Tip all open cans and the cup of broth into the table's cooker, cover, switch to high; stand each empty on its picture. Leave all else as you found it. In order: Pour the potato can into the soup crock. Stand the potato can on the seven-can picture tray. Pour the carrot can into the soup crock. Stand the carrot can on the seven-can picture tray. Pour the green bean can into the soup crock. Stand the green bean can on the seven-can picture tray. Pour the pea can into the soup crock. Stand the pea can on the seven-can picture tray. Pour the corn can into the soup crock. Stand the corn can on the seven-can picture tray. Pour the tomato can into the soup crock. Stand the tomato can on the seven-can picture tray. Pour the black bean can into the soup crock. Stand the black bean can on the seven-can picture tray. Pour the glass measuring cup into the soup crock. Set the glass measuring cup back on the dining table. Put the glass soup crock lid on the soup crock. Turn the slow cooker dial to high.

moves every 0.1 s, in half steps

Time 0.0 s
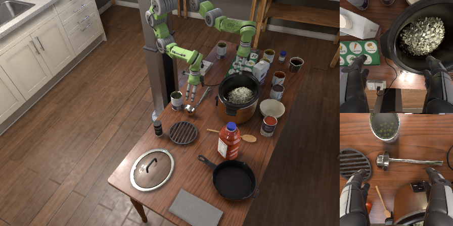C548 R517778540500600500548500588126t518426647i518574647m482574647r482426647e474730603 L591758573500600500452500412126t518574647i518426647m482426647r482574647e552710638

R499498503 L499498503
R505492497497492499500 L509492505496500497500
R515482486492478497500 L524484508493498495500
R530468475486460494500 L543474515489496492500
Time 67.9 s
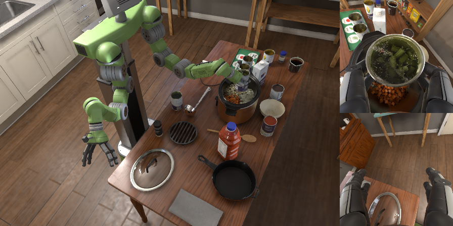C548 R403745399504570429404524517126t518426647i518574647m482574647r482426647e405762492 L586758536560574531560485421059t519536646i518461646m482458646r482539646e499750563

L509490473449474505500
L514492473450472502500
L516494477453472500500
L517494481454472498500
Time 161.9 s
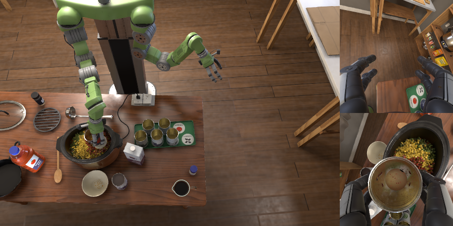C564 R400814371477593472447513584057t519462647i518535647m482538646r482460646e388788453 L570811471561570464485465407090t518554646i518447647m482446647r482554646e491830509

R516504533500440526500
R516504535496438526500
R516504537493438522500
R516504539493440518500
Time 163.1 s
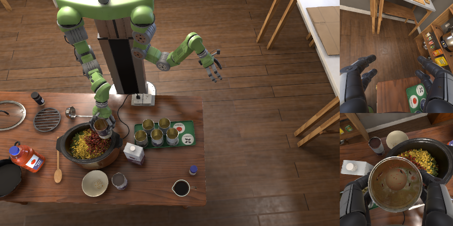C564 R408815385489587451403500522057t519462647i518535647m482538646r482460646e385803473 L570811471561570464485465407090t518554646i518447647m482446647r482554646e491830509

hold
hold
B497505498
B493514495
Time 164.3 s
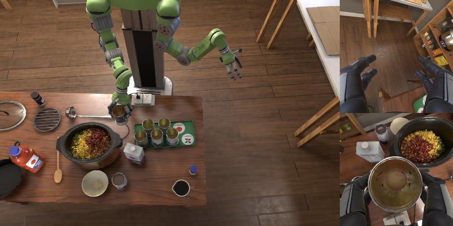C564 R431815406483587453406500533057t519462647i518535647m482538646r482460646e416803495 L602811474557570457475465410090t518554646i518447647m482446647r482554646e525830520

B469560477
B471557478
B474551480
R494500500 B477544482
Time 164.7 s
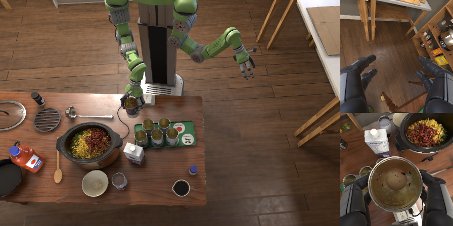C564 R446815417480586454408500539057t519462647i518535647m482538646r482460646e437803507 L621811475554570454469465411090t518554646i518447647m482446647r482554646e547830525

B481536485
B486527489
B491517494
B496507497
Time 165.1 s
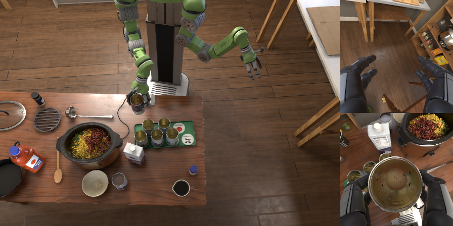C564 R453815422479586454409500542057t519462647i518535647m482538646r482460646e447803513 L629811474552570452467465412090t518554646i518447647m482446647r482554646e558830527

B499504498
B500508496
B499514492
B497521488
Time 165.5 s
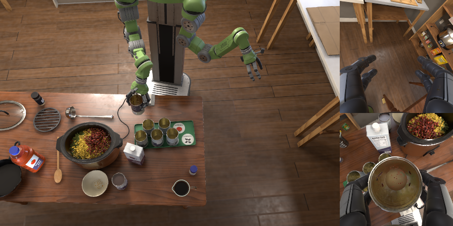C564 R453815422479587455410500543057t519462647i518535647m482538646r482460646e450803513 L629810471552570451465465413090t518554646i518447647m482446647r482554646e561830526

B497526486
B496532483
B496537480
B496542477
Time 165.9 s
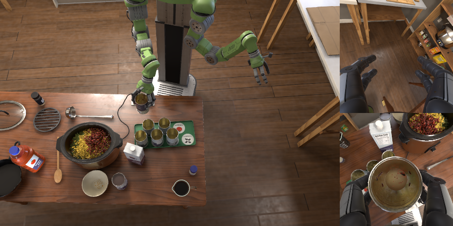C564 R460815423476587456412500548057t519462647i518535647m482538646r482460646e460803514 L639811463549570449461465415090t518554646i518447647m482446647r482554646e571830521

B496546474
B495550472
B495554470
B495558469
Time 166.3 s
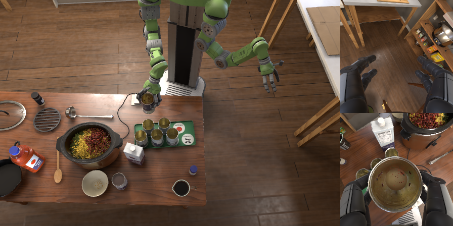C564 R469815423473587458416500555057t519462647i518535647m482538646r482460646e476803514 L650811449545570445454465418090t518554646i518447647m482446647r482554646e587830513

B495560467
B494563465
B494565464
B494566463
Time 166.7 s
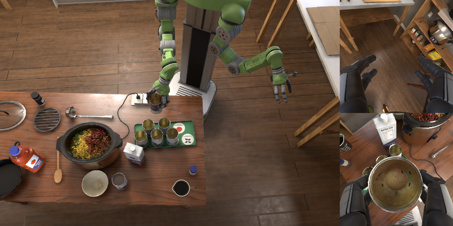C564 R480815423469587461422500563057t519462647i518535647m482538646r482460646e496803513 L663811430539570441446465423090t518554646i518447647m482446647r482554646e606830501

B494567463
B494568463
B494567463
B495566464
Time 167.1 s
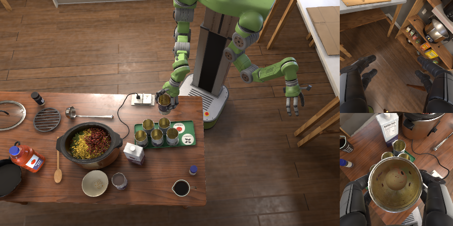C564 R492815421465587465429500571057t519462647i518535647m482538646r482460646e517803509 L675811409533570437438465429090t518554646i518447647m482446647r482554646e626830485

B495565464
B495563465
B494560467
B494558469
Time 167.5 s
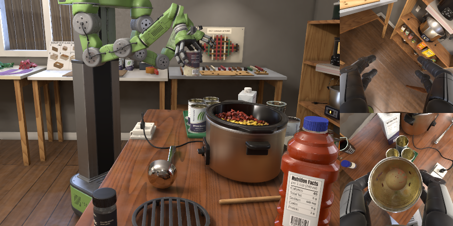C515 R528539618530587460420500441057t519462647i518535647m482538646r482460646e446526656 L568535797567570523561465428090t518554646i518447647m482446647r482554646e486554760

B495555470
B495550472
B496546474
B496542477
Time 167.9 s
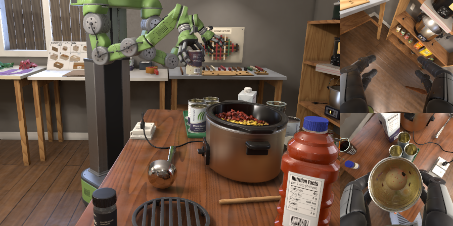C515 R531539626527587458416500446057t519462647i518535647m482538646r482460646e452526672 L583535802569570518555465424090t518554646i518447647m482446647r482554646e501554772

B496537480
B496532483
B497526485
B498521488
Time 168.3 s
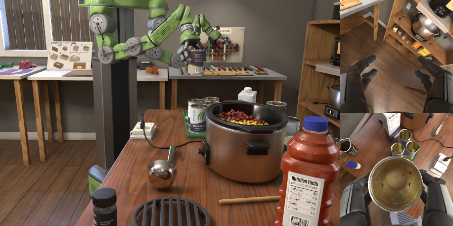C515 R534539632524586456413500451057t519462647i518535647m482538646r482460646e457526681 L596535804570570514551465421090t518554646i518447647m482446647r482554646e511554778

B498515492
B499509495
hold
hold
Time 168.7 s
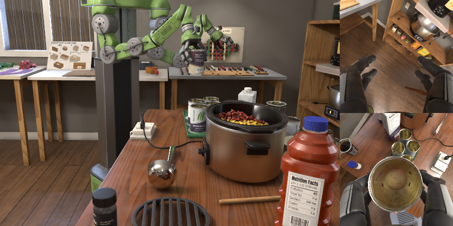C515 R535539633524587456412500452057t519462647i518535647m482538646r482460646e459526684 L599534804570570513550465421090t518554646i518447647m482446647r482554646e514554780

hold
hold
hold
hold
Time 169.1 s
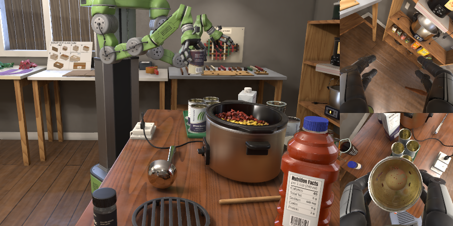C515 R534539632524587456412500452057t519462647i518535647m482538646r482460646e459526684 L599534804570570513550465421090t518554646i518447647m482446647r482554646e514554780

hold
R494524496
R490554490
R488592484500502500500
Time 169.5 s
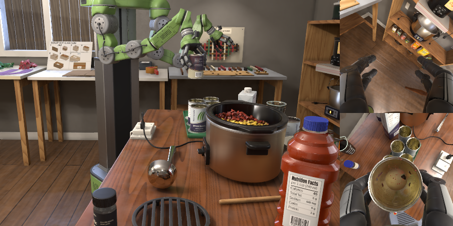C515 R534546631524587456412500453057t519462647i518535647m482538646r482460646e458530684 L599534804570570513550465421090t518554646i518447647m482446647r482554646e514554780

R490612482
R490626484500502500500
R490622488
R492602494
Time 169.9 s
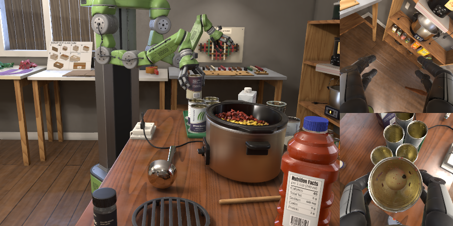C515 R532571628523587456411500454057t519462647i518535647m482538646r482460646e453544685 L599534804570570513550465421090t518554646i518447647m482446647r482554646e514554780

R496576498
R496540500
R496514502
hold
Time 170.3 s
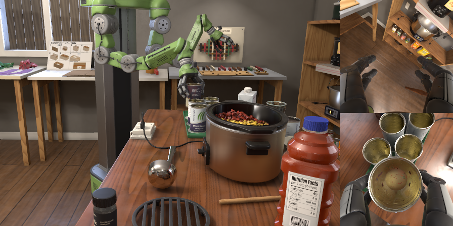C515 R532579628523587456411500454057t519462647i518535647m482538646r482460646e451549686 L599534804570570513550465421090t518554646i518447647m482446647r482554646e514554780

hold
hold
R498500500
R502516502
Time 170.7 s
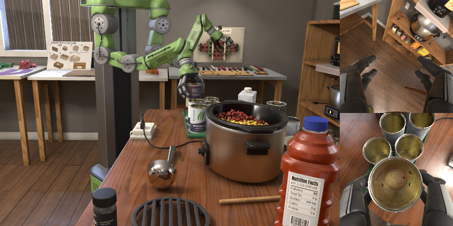C515 R532579628523587456411500454057t519462647i518535647m482538646r482460646e450549686 L599534804570570513550465421090t518554646i518447647m482446647r482554646e514554780

R504534504
R504546504
R502550502
R498544502
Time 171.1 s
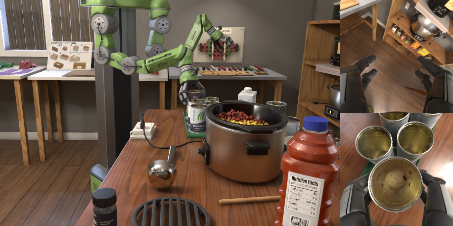C515 R533589629523587456411500454057t519462647i518535647m482538646r482460646e450552686 L599534804570570513550465421090t518554646i518447647m482446647r482554646e514554780

R496536502
R498522500
R498514500
hold
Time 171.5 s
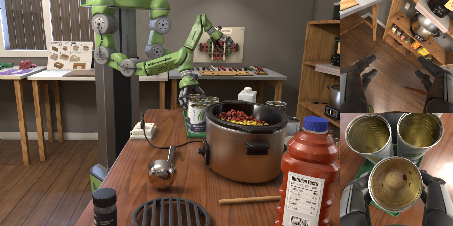C515 R533593629523587456411500454057t519462647i518535647m482538646r482460646e449554687 L599534804570570513550465421090t518554646i518447647m482446647r482554646e514554780

R496502500
hold
hold
hold
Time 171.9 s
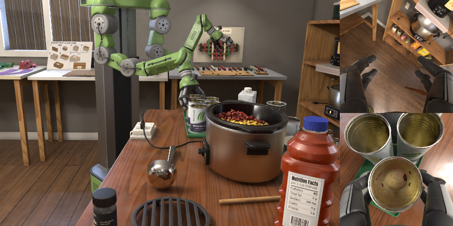C515 R533594629523587456411500454057t519462647i518535647m482538646r482460646e449554687 L599534804570570513550465421090t518554646i518447647m482446647r482554646e514554780

hold
Rt500514498i500480496m500479496r500520497
Rt500505499i500493499m500493499r500507499
Rt500499500i500501500m500501500r500499500
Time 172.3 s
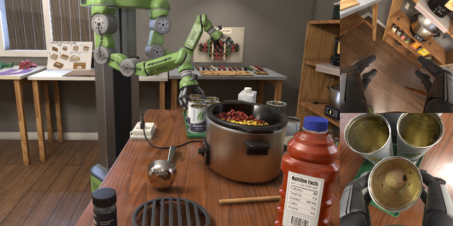C515 R533594629523587456411500454058t519462647i518536647m482538646r482459646e449554687 L599534804570570513550465421090t518554646i518447647m482446647r482554646e514554780

Rt500499500i500501500m500501500r500499500
Rt500499500i500501500m500502500r500499500
Rt500498500i500502500m500502500r500498500
Rt500495500i500507500m500506500r500495500
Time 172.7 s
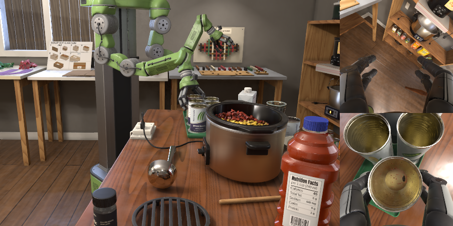C515 R533594629523587456411500454064t519459647i518539647m482541646r482457646e449554687 L599534804570570513550465421090t518554646i518447647m482446647r482554646e514554780

Rt500489500i500515500m500510500r500489500
Rt500489500i500515500m500512500r500489500
Ri500509500r500494500
hold
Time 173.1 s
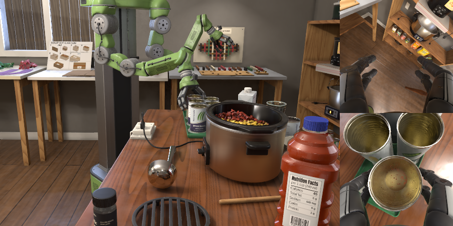C515 R533594629523587456411500454089t519448647i518553647m482552647r482447646e449554687 L599534804570570513550465421090t518554646i518447647m482446647r482554646e514554780

hold
hold
R498498500
R498496502
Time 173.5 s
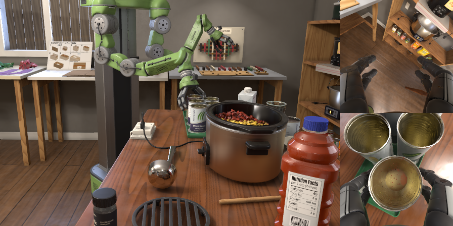C515 R533594629523587456411500454090t519447647i518553647m482553646r482447646e449554687 L599534804570570513550465421090t518554646i518447647m482446647r482554646e514554780

R494488508
R488476518
R478452536
R472430550498502498500
